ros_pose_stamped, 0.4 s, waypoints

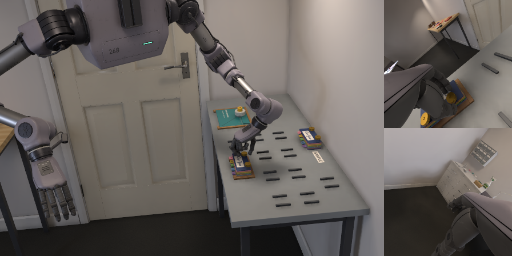R 304 -371 1029, 0 0 -100, 100 0 0, 96, tips 15 -12 123, 26 105 124, 5 106 125, -16 106 122, -40 102 103. L 166 386 849, 0 0 -100, 55 83 0, 31, tips 15 -24 124, 22 -69 125, 5 -70 125, -11 -40 66, -27 -38 59. Base. Camera 1332 -520 1709, -78 45 -45, 53 84 -8
right_pose: {position: {x: 0.3045, y: -0.3708, z: 1.0285}, orientation: {x: 0.707, y: 0.707, z: 0.000, w: 0.000}}
right_gripper: {position: 0.0960}
right_thumb: {thumb_x: 0.0150, thumb_y: -0.0121, thumb_z: 0.1231}
right_index: {index_x: 0.0259, index_y: 0.1054, index_z: 0.1244}
right_middle: {middle_x: 0.0050, middle_y: 0.1063, middle_z: 0.1253}
right_ring: {ring_x: -0.0161, ring_y: 0.1062, ring_z: 0.1217}
right_little: {little_x: -0.0397, little_y: 0.1020, little_z: 0.1032}
left_pose: {position: {x: 0.1664, y: 0.3855, z: 0.8495}, orientation: {x: -0.289, y: -0.957, z: 0.002, w: 0.002}}
left_gripper: {position: 0.0310}
left_thumb: {thumb_x: 0.0151, thumb_y: -0.0238, thumb_z: 0.1243}
left_index: {index_x: 0.0225, index_y: -0.0694, index_z: 0.1255}
left_middle: {middle_x: 0.0050, middle_y: -0.0701, middle_z: 0.1252}
left_ring: {ring_x: -0.0113, ring_y: -0.0398, ring_z: 0.0656}
left_little: {little_x: -0.0271, little_y: -0.0377, little_z: 0.0593}
base: {forward: 0.0000, left: 0.0000, turn_left: 0.000}

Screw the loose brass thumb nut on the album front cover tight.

right_pose: {position: {x: 0.3042, y: -0.3701, z: 1.0282}, orientation: {x: 0.707, y: 0.707, z: 0.000, w: 0.000}}
left_pose: {position: {x: 0.1656, y: 0.3868, z: 0.8521}, orientation: {x: -0.123, y: -0.992, z: 0.002, w: -0.001}}
left_gripper: {position: 0.0308}
left_thumb: {thumb_x: 0.0155, thumb_y: -0.0238, thumb_z: 0.1243}
left_index: {index_x: 0.0223, index_y: -0.0694, index_z: 0.1255}
left_ring: {ring_x: -0.0114, ring_y: -0.0397, ring_z: 0.0657}
left_little: {little_x: -0.0271, little_y: -0.0376, little_z: 0.0594}
base: {forward: 0.0001, left: 0.0000, turn_left: 0.000}
